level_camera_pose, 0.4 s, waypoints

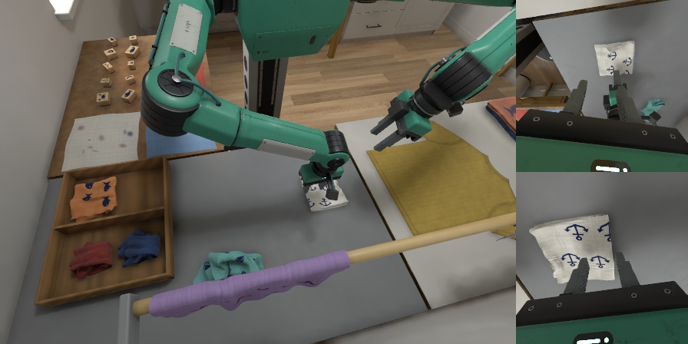R 195 667 358, 2 100 4, -97 3 -24, 42. L 333 488 410, -34 94 3, -9 0 -100, 46. Base. Camera 719, 2 85 52, 100 -3 0
R549667340502600504403503476042 L583622353466594503491500400046 B500500500

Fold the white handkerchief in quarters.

R548668341504600501403504476039 L586617346454588494515500401046
